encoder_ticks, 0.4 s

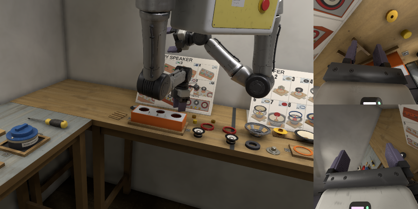R joints -8 11 -23 137 12 -47 -124, 412 -69 363, 83 52 -21, 12 -54 -83, 94. L joints 11 -6 -57 79 6 -90 138, 308 -105 48, 0 0 -100, -99 16 0, 44. Torso joints 551. Base. Camera -606 626 519, 78 -51 -37, -52 -85 7
1953,2175,1789,3606,2184,1516,632,94,2174,1975,1396,2946,2116,1020,3623,44,551,0,0,2048

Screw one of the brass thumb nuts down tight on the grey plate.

1952,2175,1788,3607,2184,1516,631,94,2172,1976,1395,2948,2114,1020,3624,44,551,-74,-65,2047
